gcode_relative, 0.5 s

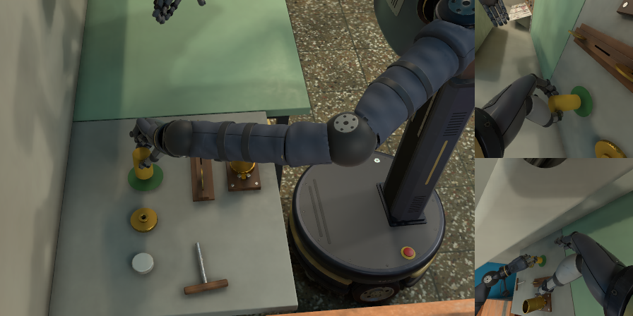R 601 -81 254, 7 96 -29, 91 -18 -38, 96, tips 15 -12 123, 21 106 124, 4 106 125, -13 107 122, -28 104 102. L 706 219 83, 56 0 -83, 1 100 0, 32, tips 15 -23 124, 23 -70 125, 6 -70 125, -10 -40 60, -21 -40 55. Camera 593 1014 1057, -8 -62 -78, -99 11 1

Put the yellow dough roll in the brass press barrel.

T2 G91 G1 X-65.9 Y-1.0 Z69.7 A-0.2 B0.0 C-0.2 S16.6
T2 M100 (ring) -0.4 -1.3 -2.3
T2 M100 (little) -0.5 -1.0 -2.4
